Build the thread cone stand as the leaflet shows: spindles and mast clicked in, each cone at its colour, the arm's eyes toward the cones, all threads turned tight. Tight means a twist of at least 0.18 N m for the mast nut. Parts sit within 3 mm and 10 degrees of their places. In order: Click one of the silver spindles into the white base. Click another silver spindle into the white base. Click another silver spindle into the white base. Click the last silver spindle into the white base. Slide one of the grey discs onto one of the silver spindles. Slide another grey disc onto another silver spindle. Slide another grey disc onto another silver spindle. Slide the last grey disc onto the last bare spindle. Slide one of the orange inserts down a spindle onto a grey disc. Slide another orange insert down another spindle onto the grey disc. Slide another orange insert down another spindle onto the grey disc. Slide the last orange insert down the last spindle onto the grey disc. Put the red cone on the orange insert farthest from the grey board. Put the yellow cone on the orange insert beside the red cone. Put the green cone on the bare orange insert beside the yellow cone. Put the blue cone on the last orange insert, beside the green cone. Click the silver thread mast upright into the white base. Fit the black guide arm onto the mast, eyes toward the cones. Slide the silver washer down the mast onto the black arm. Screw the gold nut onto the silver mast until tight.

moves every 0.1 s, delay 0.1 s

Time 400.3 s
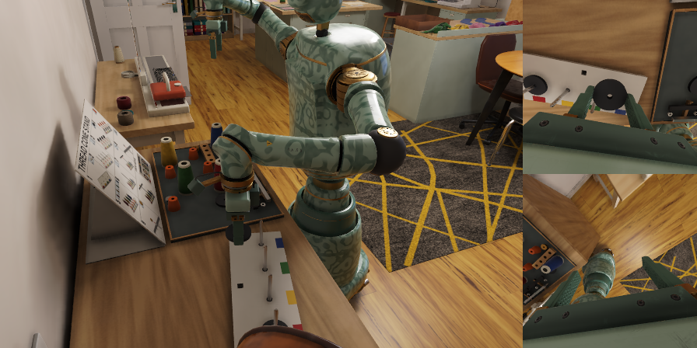C533 R462594616499600500508500600110e506565669 L495636399498600500493499600056e568587406

L527494459500500500500
L525500464
L521504469
L515508478
L509509487
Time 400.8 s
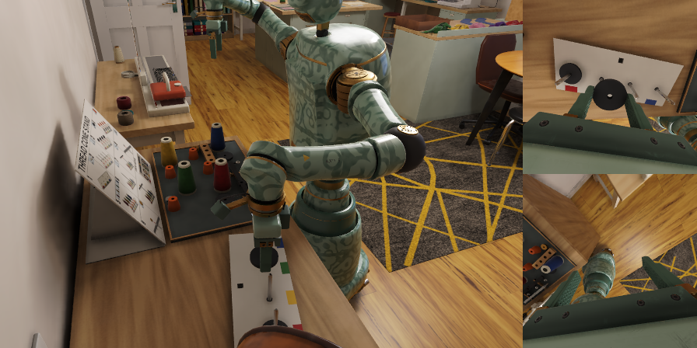C533 R463594616499600500508500600110e506565669 L508635379498600501493499600056e576586406

L504506494
hold
hold
hold
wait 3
L501504501500500499500
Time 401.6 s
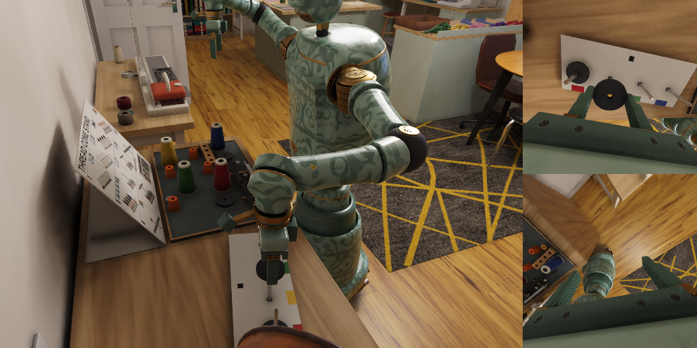C533 R462594616499600500508500600110e506565668 L510637375498600500493500600056e577586406

L501509501
L500511501
L500511501
L501516500
L501522500
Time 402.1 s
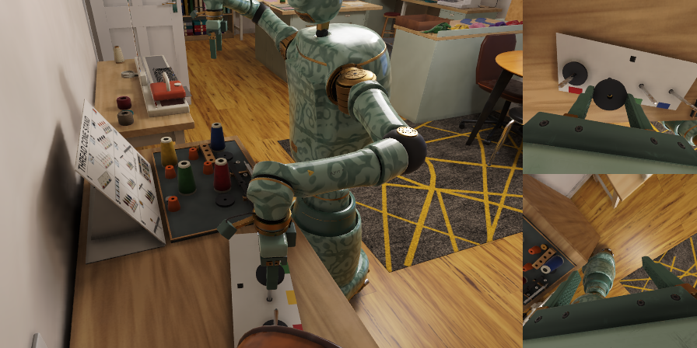C533 R462594616499600500508500600110e506565668 L510642375499600500493500600056e577587406

L500525500
L500525500
L500523500
L501519500499500500500
L501514500
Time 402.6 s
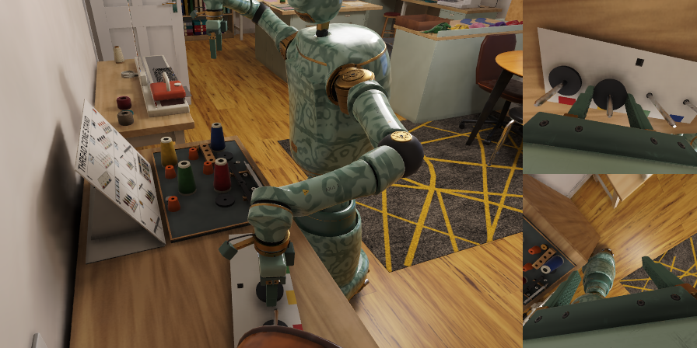C533 R462594616499600500508500600110e506565668 L510655375499600500493500600056e576590406

L500509500
L500505500
hold
hold
L500500500500500500512
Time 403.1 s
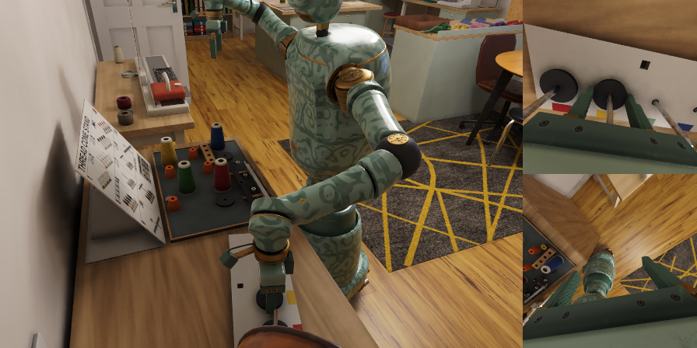C533 R463594616499600500508500600110e506565668 L510660375499600500493500600056e575591406

hold
hold
hold
L501497501
L500487501
L500474502
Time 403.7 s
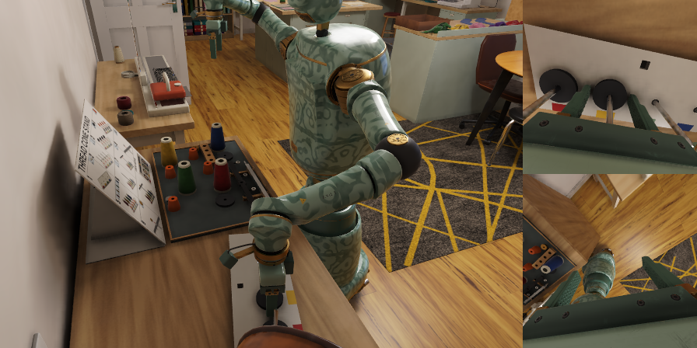C533 R462594616499600500508500600110e506565668 L510660375499600500493500600068e575591406

L498461507
L496454514500498500500
L492456524500495500500
L489464533501492500500
L485479542501488499500e494495499
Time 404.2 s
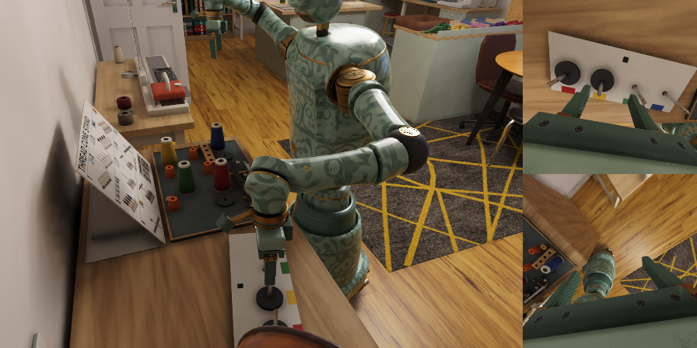C533 R463594616499600500508500600110e506565668 L509642380498600499491501600068e578587406

L482493549501484499500e491496499
L481499552501482500500
L481500553501482500500
L481501553501481500500
L482501552501481500500
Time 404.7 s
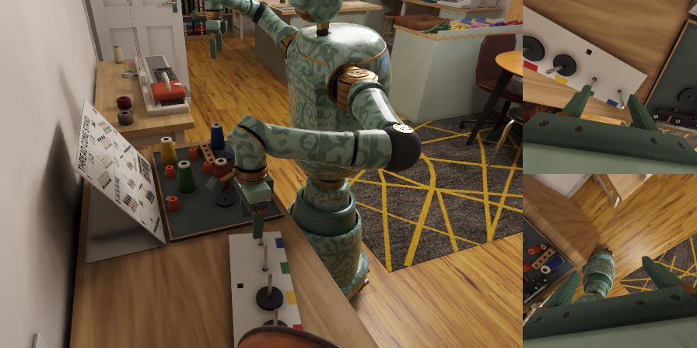C533 R463594616499600500508500600110e506565669 L499634407499600500461499592068e572586406

L482504553501481500500
L482508552501481500500
L482512552501482500500
L482513551500483501500
L482514550500483501500
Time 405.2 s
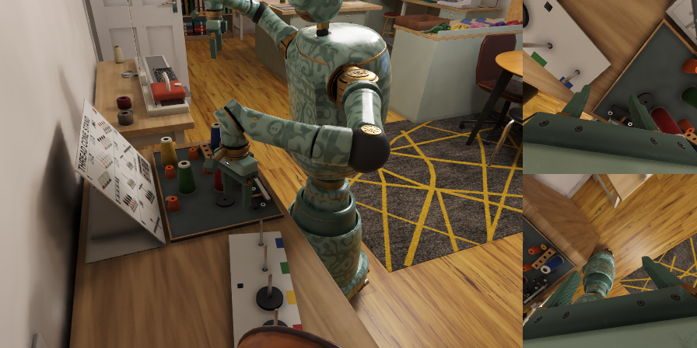C533 R462594616499600500508500600110e506565669 L490638436499600501432499573068e557587407

L482514549501484500500
L484515545501488500500
L487514538500493501500
L491514528501497501500
L494512518501499500500
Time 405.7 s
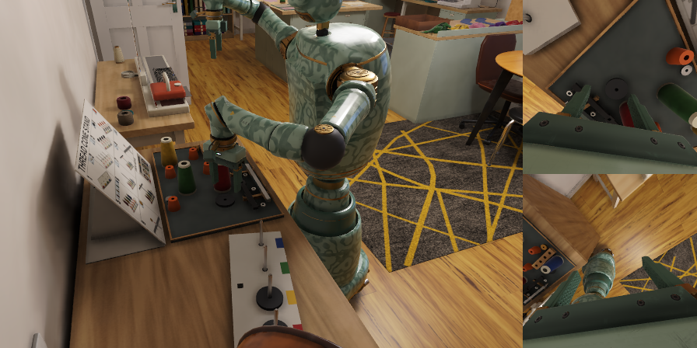C533 R462594616499600500508500600110e506565669 L481646461499600500416499554068e537590414

L497507509
hold
hold
hold
hold
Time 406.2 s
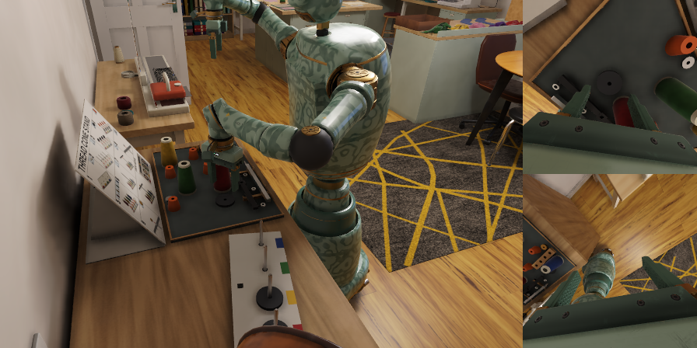C533 R463594616499600500508500600110e506565669 L480649466499600501415499553068e533591416

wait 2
L501510499
L501520499500500501500
L501524499
L500524499
L500520500
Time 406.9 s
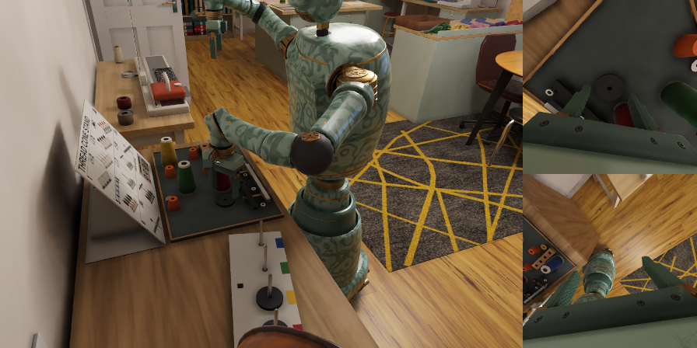C533 R462594616499600500508500600110e506565669 L480655465499600501415498553068e534595416

L500514500
L501507500
hold
hold
hold
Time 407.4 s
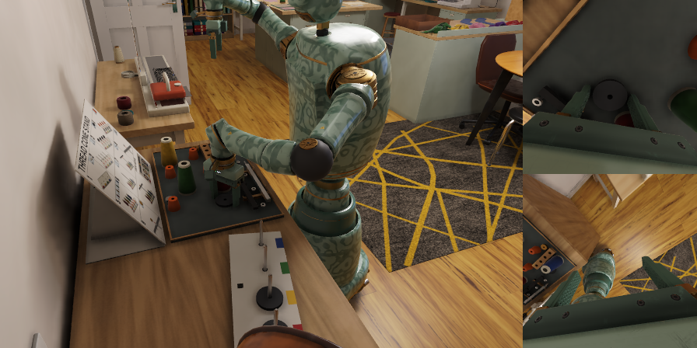C533 R462594616499600500508500600110e506565669 L480663465499600501415498553068e534599416

L500500500499500500460
L500500500499500500460
L500499500500500500460
L500499500500500500490
L500500500500500500490
L501500500500500500490
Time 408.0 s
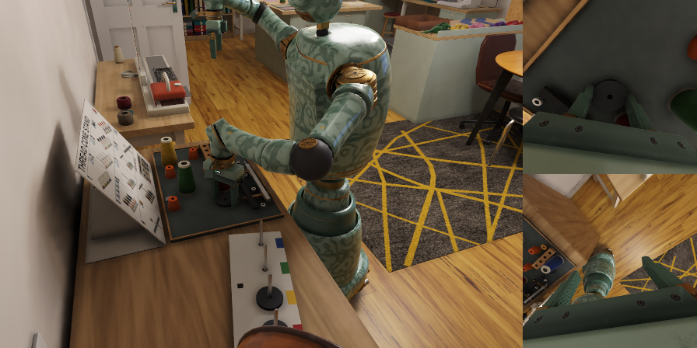C533 R462594616499600500508500600110e506565669 L480663465499600500415499553057e534599417

hold
hold
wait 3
L501489497
L504478491
L510473480500501500500
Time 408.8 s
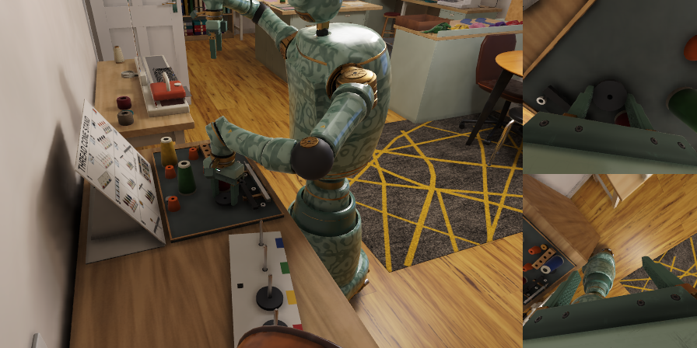C533 R462594616499600500508500600110e506565669 L480660464498600500415498553057e534598416

L515472468500503500500
L517474461500505500500
L519476458500506499500
L519477457500506499500
L519477457500507499500
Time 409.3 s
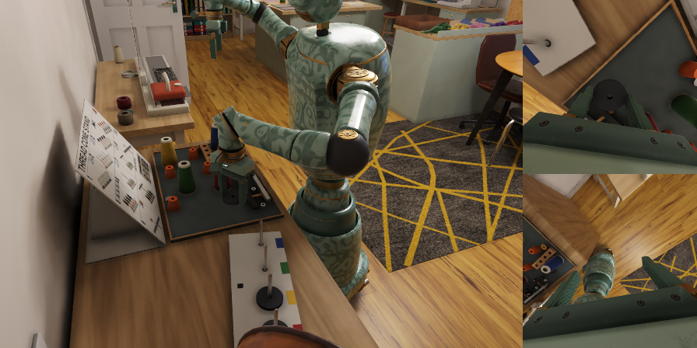C533 R462594616499600500508500600110e506565669 L488646445498600501420498559057e550590409

L519477457500507499500
L519478456500507499500
L520482455499507500500
L521488454499507500500
L520493453500507500500
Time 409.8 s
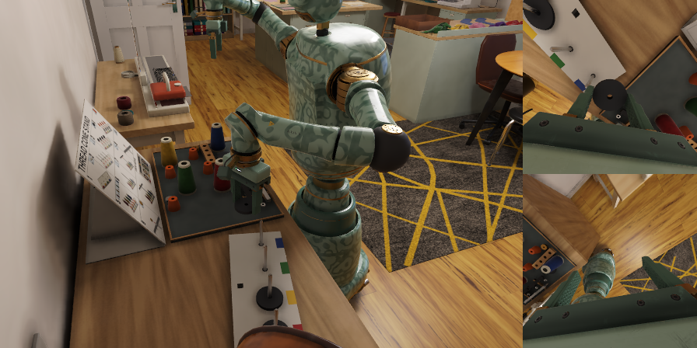C533 R462594616499600500508500600110e506565669 L498635421497600501428498570057e569586406

L520497454500506499500
L519501458499504499500
L516504465499503500500
L511508475
L507510485
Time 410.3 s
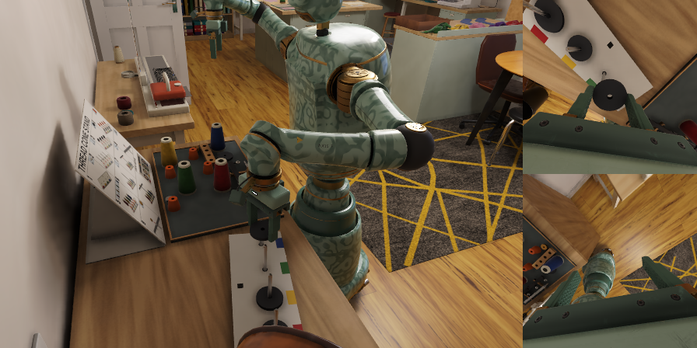C533 R463594616499600500508500600110e506565669 L507635399498600501435498576057e580585406

L503507493
L501502498
hold
hold
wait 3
L500504500
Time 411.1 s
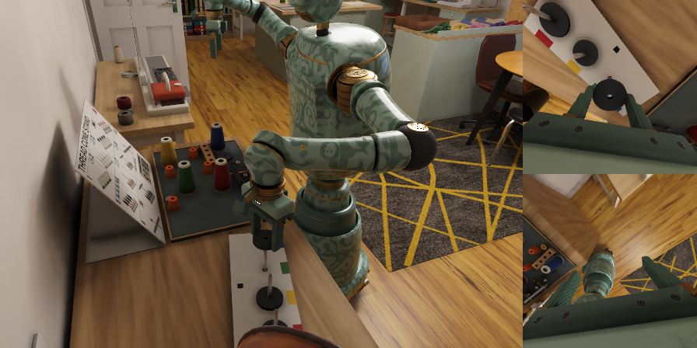C533 R462594616499600500508500600110e506565669 L508638396498600500435498576057e581585406

L500509500
L500511500
L500511500
L500516500
L500521500
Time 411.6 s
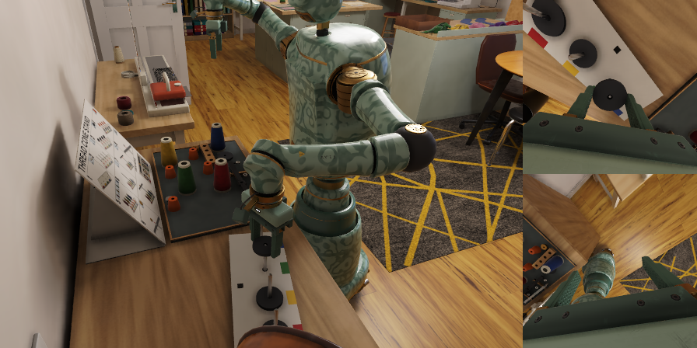C533 R462594616499600500508500600110e506565669 L508642396498600501435498576057e581586406

L500525500
L501526500
L501522500
L500518501
L500514500
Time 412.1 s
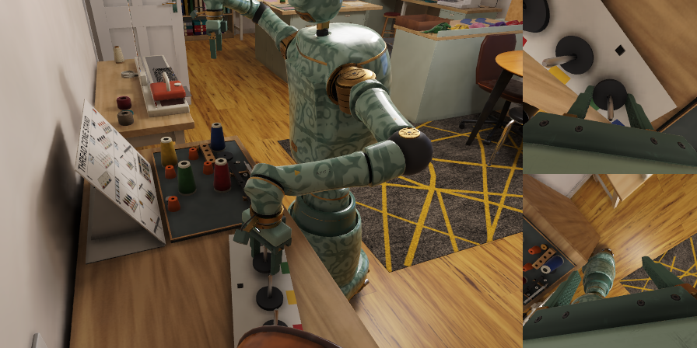C533 R462594616499600500508500600110e506565669 L508655396498600501435498576057e580588406

L500510500
L500505500
hold
hold
L501500500500500500510
hold
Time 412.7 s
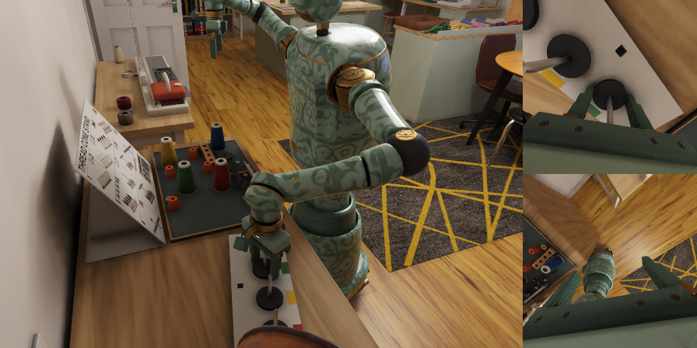C533 R462594616499600500508500600110e506565669 L508660396498600500435498576057e579589406

hold
hold
L500498501
L500487501
L500474502
L498462507
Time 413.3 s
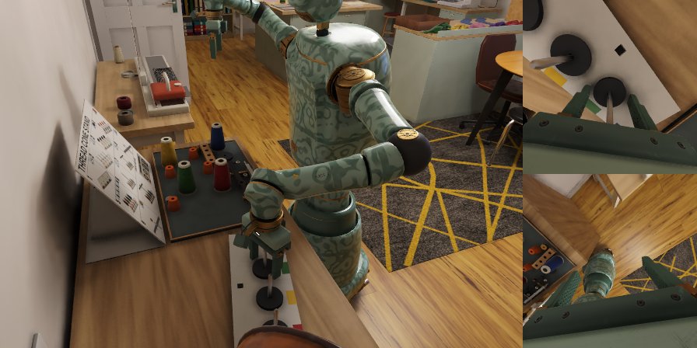C533 R462594616499600500508500600110e506565669 L508656396498600500435498576067e580588406

L497455514500501500500
L494455522500503499500
L492462531500506499500
L489477541500509500500
L487491549501511500500
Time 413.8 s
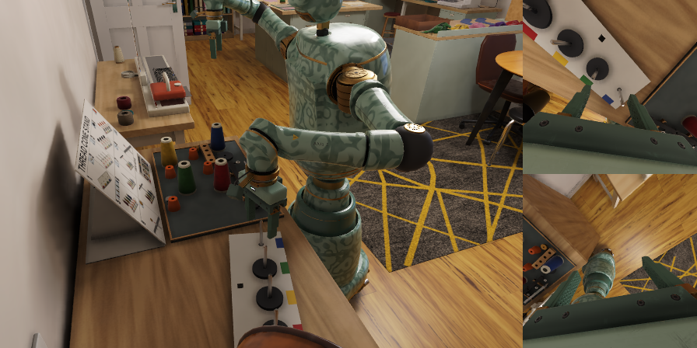C533 R463594616499600500508500600110e506565669 L505635408497600500440499580067e580585406

L486497553501512499500e476499498
L486498553500513499500e472498499
L486498553500513500500
L486499554501514500500
L486498553501514500500
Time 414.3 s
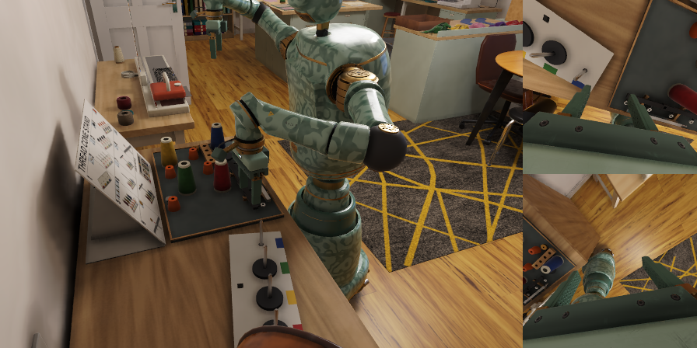C533 R462594616499600500508500600110e506565668 L498633437498600500460499592067e567585406

L486498553501514500503
L486498553501515500500
L486499553500515500500
L487499553500515500500
L487498552501515500500
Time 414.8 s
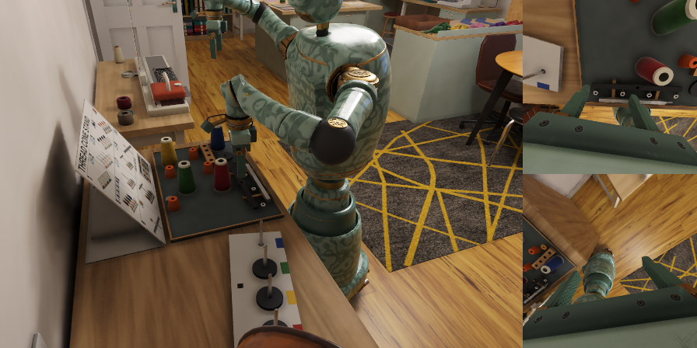C533 R463594616499600500508500600110e506565668 L492633463499600500484500599070e543585411

L486498553501514500500
L486499553501514500500
L486500553501514500500
L486501552501514500500e460504538
L487507551501513501500e464510540
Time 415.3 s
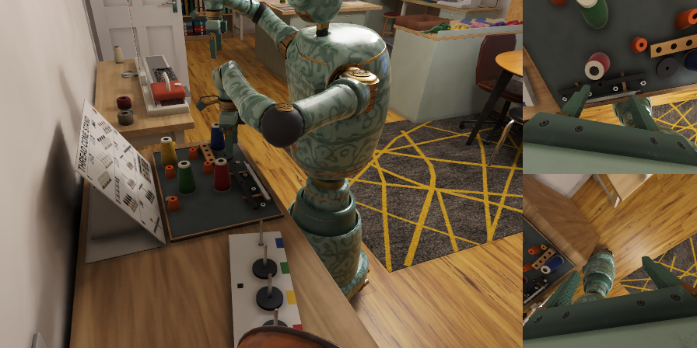C533 R462594616499600500508500600110e506565668 L484633494500600500514500599070e518583427

L487515549500511501500e469515540
L487521547500510501500
L487524547501510500500
L489523541501508500500
L491522534501505501500
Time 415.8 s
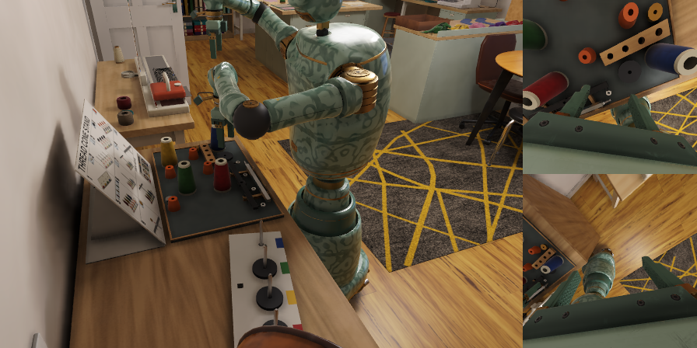C533 R462594616499600500508500600110e506565669 L477642521501600500534500594070e501591450

L493518525
L495514517e497516515
L497508507
hold
hold
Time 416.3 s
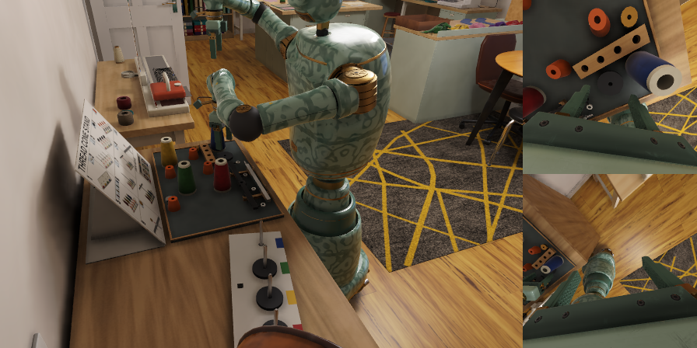C533 R462594616499600500508500600110e506565669 L475650531500600500537500593070e497598461

hold
hold
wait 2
L500509501
L500519502
L501524501
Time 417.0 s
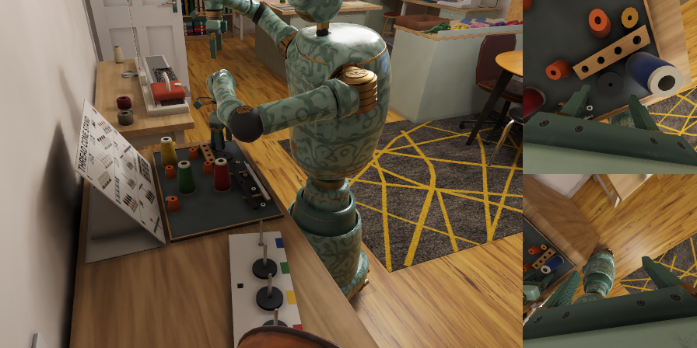C533 R462594616499600500508500600110e506565669 L475650530500600501537499593070e498600461

L501523500
L501519500
L501514500
L500507500
L500502500
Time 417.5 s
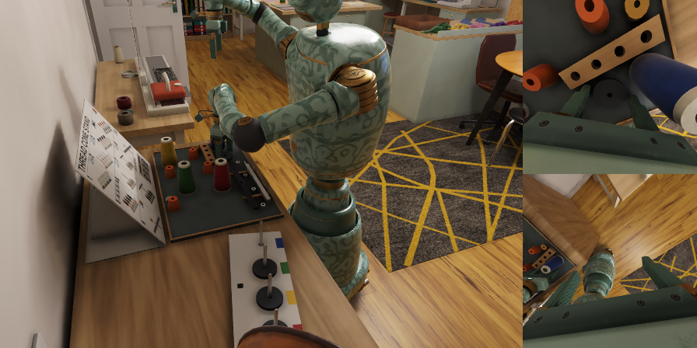C533 R462594616499600500508500600110e506565669 L475662531500600501537499593070e499607462

hold
hold
L500499500500500500460
L500499500500500500460
L501499500500500501460
L501500500500500501490
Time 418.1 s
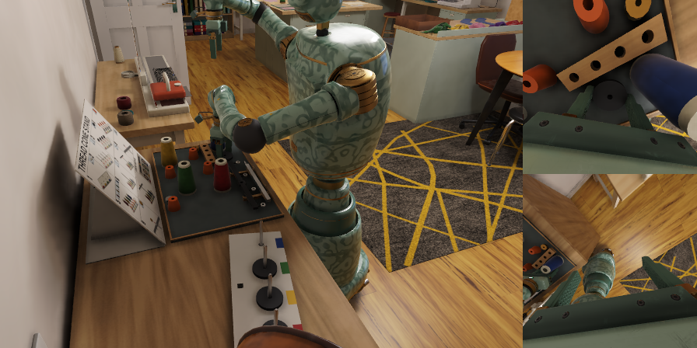C533 R462594616499600500508500600110e506565669 L474663531500600501537499593057e500608462

L500500499500500500490
L500500500500500499490
hold
L501499500
hold
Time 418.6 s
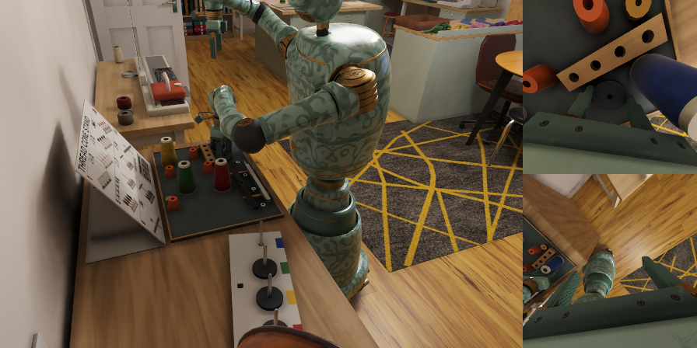C533 R462594616499600500508500600110e506565669 L475663531500600501537499593057e500608462

hold
L500500500
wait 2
L501488498
L502476494e498486493
L505468484
L509465473500499500500
